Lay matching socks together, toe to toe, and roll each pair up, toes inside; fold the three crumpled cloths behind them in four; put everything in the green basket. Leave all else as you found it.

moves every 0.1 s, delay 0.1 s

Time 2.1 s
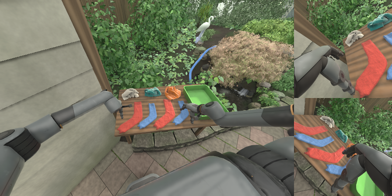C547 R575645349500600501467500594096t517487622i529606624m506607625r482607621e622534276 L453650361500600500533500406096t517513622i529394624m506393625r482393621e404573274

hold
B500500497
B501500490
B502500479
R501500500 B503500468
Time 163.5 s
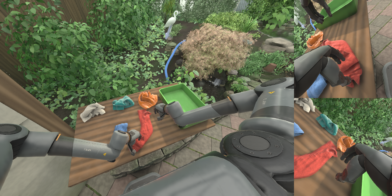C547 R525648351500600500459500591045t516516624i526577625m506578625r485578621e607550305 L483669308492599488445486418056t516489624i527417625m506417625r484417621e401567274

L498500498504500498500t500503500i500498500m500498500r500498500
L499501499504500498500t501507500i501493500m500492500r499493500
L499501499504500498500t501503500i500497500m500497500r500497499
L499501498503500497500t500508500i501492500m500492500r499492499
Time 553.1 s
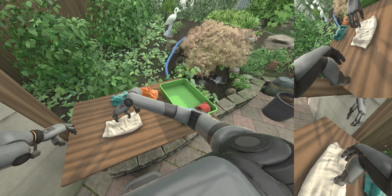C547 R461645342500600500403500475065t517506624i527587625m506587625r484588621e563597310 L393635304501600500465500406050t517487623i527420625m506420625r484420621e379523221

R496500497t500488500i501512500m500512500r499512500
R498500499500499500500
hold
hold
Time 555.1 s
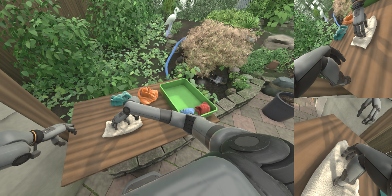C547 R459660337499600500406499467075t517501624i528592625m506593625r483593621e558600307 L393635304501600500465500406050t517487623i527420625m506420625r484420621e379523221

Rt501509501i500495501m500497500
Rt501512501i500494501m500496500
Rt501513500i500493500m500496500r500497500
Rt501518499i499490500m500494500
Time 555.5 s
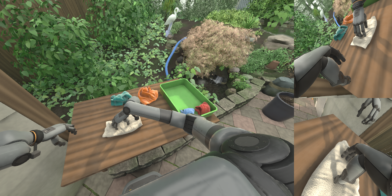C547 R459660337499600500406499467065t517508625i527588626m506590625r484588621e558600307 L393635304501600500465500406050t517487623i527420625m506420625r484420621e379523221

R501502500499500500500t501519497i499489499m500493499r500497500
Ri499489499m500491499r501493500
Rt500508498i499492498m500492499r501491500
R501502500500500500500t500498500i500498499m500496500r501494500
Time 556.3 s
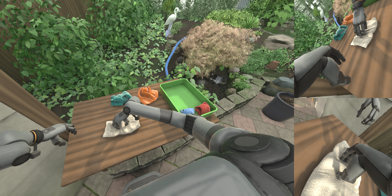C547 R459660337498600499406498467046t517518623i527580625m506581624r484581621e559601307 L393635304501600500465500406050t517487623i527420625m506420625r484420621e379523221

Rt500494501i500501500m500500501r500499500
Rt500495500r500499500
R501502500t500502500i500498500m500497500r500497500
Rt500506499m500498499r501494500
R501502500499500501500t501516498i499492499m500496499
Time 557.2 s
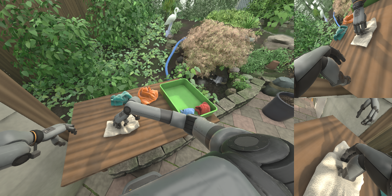C547 R459660337497600499406497467017t518536620i525567623m506572623r485575621e559601306 L393635304501600500465500406050t517487623i527420625m506420625r484420621e379523221

Rt500504500i500494499r501492500
Rt500501501i500496500m500496500r501493500
Rt499498501i500497500r500495500
Rr500495500
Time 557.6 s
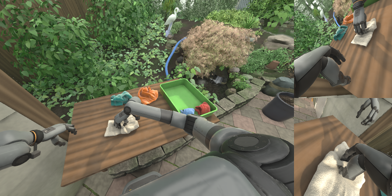C547 R459660337497600499406496467012t518537621i525565624m506566623r486566621e559601306 L393635304501600500465500406050t517487623i527420625m506420625r484420621e379523221

Rt499499501m500497500
R500501501500500501500t500501500
Rt501509497i499493498m500496499r500498499
Rt501513496i499491498m500495499r500497499
Rt501510497i499493498m500496499
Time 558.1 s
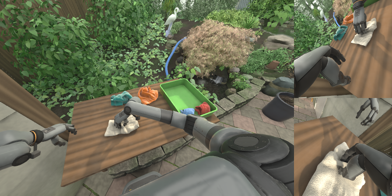C547 R459660337496600499406495467012t518536621i525564623m506564624r486563621e559601306 L393635304501600500465500406050t517487623i527420625m506420625r484420621e379523221

Rt500507498i500495499
Rt500504499i500496499r500498500
Rt500501500i500498500m500498500
Rt500499501i500499500m500499500
Rt500502500i500497500m500498500
Rt501510497i499492498m500496499r500498500
Rt502517494i499488497m500493498
Rt502519493i499487496r500498500
R501502500t502519493m500493498r500498500
Rt502520492i499487495r500498500
Rm500492497r500497500
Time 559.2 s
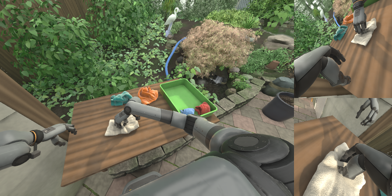C547 R459660337495600499406495467008t518537622i525561624m506562624r486559621e559601306 L393635304501600500465500406050t517487623i527420625m506420625r484420621e379523221

Rt502520492
hold
hold
Ri499486495
hold
hold
Rm500492497
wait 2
R500498500
R500494500500500499500
R500490500500500498500
R500486500
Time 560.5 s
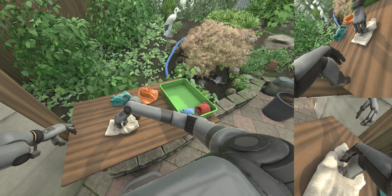C547 R459659337496600499406496467007t517537622i525561624m506561624r487557621e560601306 L393635304501600500465500406050t517487623i527420625m506420625r484420621e379523221

R500484500500500499500m500492497
R499483500500500499500
R499483500501500498500r500499500
R500482500t502521491
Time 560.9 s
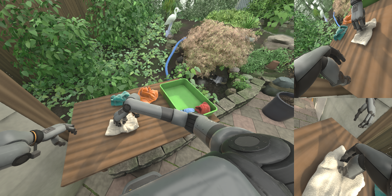C547 R459653337498600499406498467007t517537622i525561624m506561624r487557621e560599308 L393635304501600500465500406050t517487623i527420625m506420625r484420621e379523221

R500482500
R500483500
R501484500
R501483500500501499500
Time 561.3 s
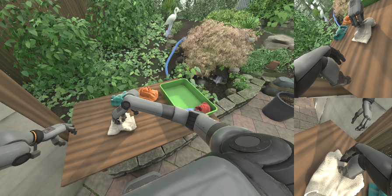C547 R459645337499600500405499467007t517537622i525561624m506561624r487556622e561597310 L393635304501600500465500406050t517487623i527420625m506420625r484420621e379523221

R502482502500503499500
R502481503500505500500
R503481503500506500500
R503481502500506500500
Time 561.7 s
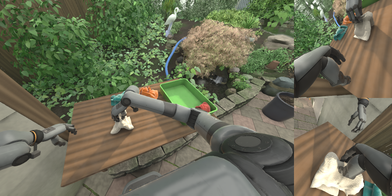C547 R459637338500600500404500472007t517537622i525561624m506561624r487556622e562595311 L393635304501600500465500406050t517487623i527420625m506420625r484420621e379523221

R503483503500506500500
R503485503500506500500
R503487502500505500500
R502489502500503500500
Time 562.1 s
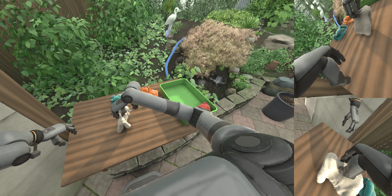C547 R461630339500600500402500481007t517537622i525561624m506561624r487556622e565594311 L393635304501600500465500406050t517487623i527420625m506420625r484420621e379523221

R501494501500502500500
hold
hold
hold
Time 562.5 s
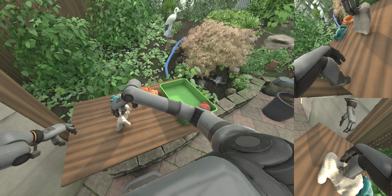C547 R461627339500600500401500484007t517537622i525561624m506561624r487556622e565594312 L393635304501600500465500406050t517487623i527420625m506420625r484420621e379523221

hold
hold
hold
hold
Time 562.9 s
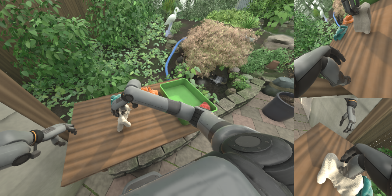C547 R461627339500600500401500484007t517537622i525561624m506561624r487556622e565594312 L393635304501600500465500406050t517487623i527420625m506420625r484420621e379523221

hold
hold
hold
hold
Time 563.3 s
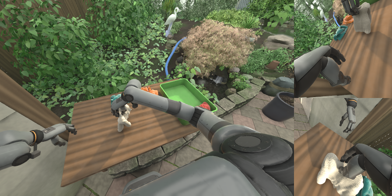C547 R461627339500600500401500484007t517537622i525561624m506561624r487556622e565594312 L393635304501600500465500406050t517487623i527420625m506420625r484420621e379523221

hold
hold
hold
hold
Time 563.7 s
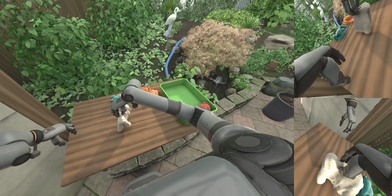C547 R461627339500600500401500484007t517537622i525561624m506561624r487556622e565594312 L393635304501600500465500406050t517487623i527420625m506420625r484420621e379523221

hold
hold
hold
hold
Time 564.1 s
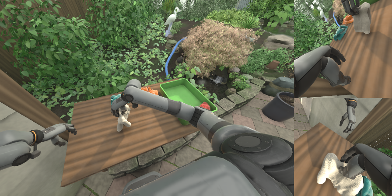C547 R461627339500600500401500484007t517537622i525561624m506561624r487556622e565594312 L393635304501600500465500406050t517487623i527420625m506420625r484420621e379523221

hold
hold
hold
hold
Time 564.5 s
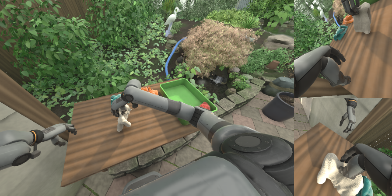C547 R461627339500600500401500484007t517537622i525561624m506561624r487556622e565594312 L393635304501600500465500406050t517487623i527420625m506420625r484420621e379523221

R506496503500503500500
R513492505500506500500
R519489507500509500500
R522488508500510500500
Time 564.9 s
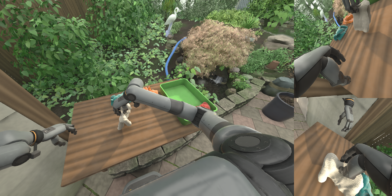C547 R465625341500600500400500490007t516537622i525561624m506561624r487556622e568594311 L393635304501600500465500406050t517487623i527420625m506420625r484420621e379523221

R525486509500511500500
R527485510500513500500r500499499
R528485511499514500500
R528486511499513500500
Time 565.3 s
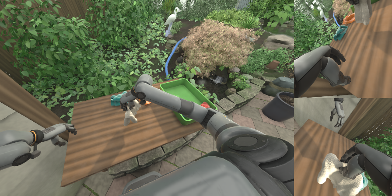C547 R476619345500600500400500508007t516537622i525560624m506561624r487556621e577593308 L393635304501600500465500406050t517487623i527420625m506420625r484420621e379523221

R529487511500513499500
R529488510500513499500
R529490510500512500500
R530491510500512500500
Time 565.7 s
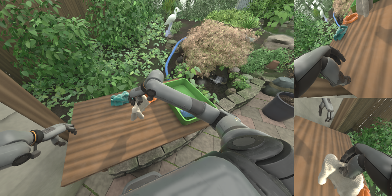C547 R489613350500600500404500528007t515537622i525560624m506561624r487556621e586591305 L393635304501600500465500406050t517487623i527420625m506420625r484420621e379523221

R531491510500512500500m500491497
R532491510500512499500
R533491510500511499500
R533491510500511500500i499487495r500498500
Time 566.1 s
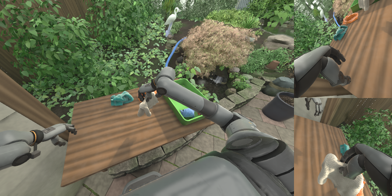C547 R502609354500600500411500545007t514537622i525560624m506561625r487556621e595589299 L393635304501600500465500406050t517487623i527420625m506420625r484420621e379523221

R534492509500512500500
R534493509500512499500
R534494509500511499500
R534495510500511500500
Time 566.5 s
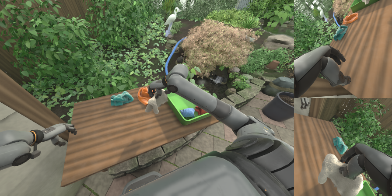C547 R517606358500600500420500560006t514537622i525560624m506561625r487556622e603586293 L393635304501600500465500406050t517487623i527420625m506420625r484420621e379523221

R533497510500511500500
R532498509500511500500i499487495
R532499509500511499500
R532500509500510499500
